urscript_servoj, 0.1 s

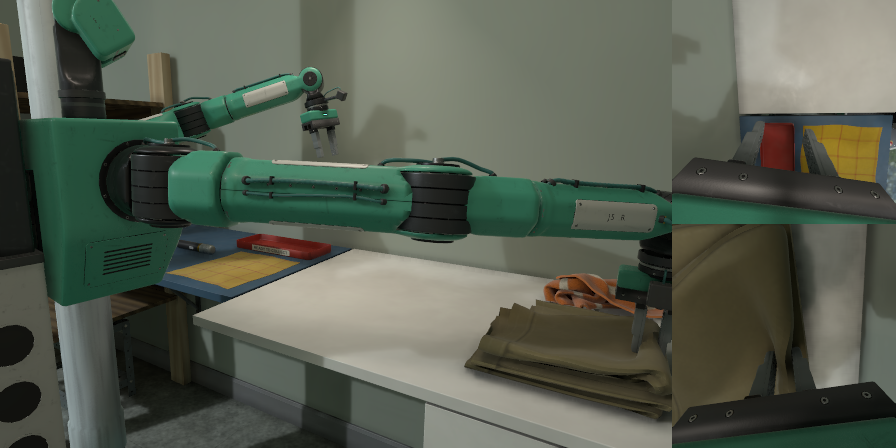R joints 87 65 -94 27 96 -87 -47, 537 -843 58, -2 3 -100, 15 -99 -3, 21. L joints 107 10 -82 58 103 -95 -42, 713 -8 336, 8 -22 -97, -99 5 -10, 50. Torso joints 529. Base. Camera -281 -897 383, 74 64 -19, 65 -76 0
servoj([1.5151, 1.1319, -1.6429, 0.4705, 1.6833, -1.5231, -0.8208]) # right
rq_move(207) # right
servoj([1.8605, 0.1718, -1.4298, 1.0074, 1.7914, -1.6504, -0.7373]) # left
rq_move(139) # left
set_torso([0.529])
set_base([0.000, 0.000, 0.0000])

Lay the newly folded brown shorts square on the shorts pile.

servoj([1.5214, 1.1388, -1.6455, 0.4895, 1.6751, -1.5218, -0.8082]) # right
rq_move(204) # right
servoj([1.8606, 0.1733, -1.4295, 1.0096, 1.7916, -1.6502, -0.7365]) # left
set_base([0.000, 0.000, 0.0005])
